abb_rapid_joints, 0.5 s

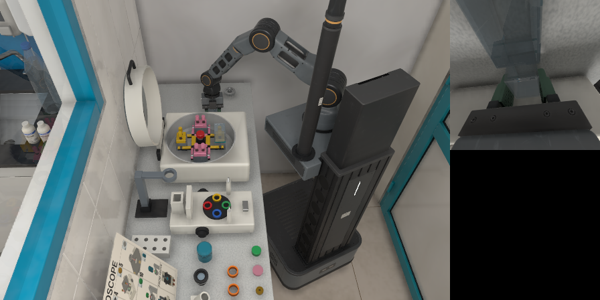R joints -42 52 92 16 42 50, 389 344 45, -19 7 -98, -35 -94 0, 44. Torso joints 557. Base. Camera -785 834 1228, 60 -28 -75, -43 -90 0
MoveAbsJ [-42.1,52.4,92.5,15.9,41.9,50.3], vmax, fine, tool0;
g_MoveTo 43.9;
Set_torso [556.8];
Set_base [0.0,0.0,0.0];

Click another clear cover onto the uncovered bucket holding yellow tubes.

MoveAbsJ [-42.1,43.5,94.7,14.1,48.4,52.8], vmax, fine, tool0;
g_MoveTo 34.2;
Set_base [0.1,0.0,0.0];
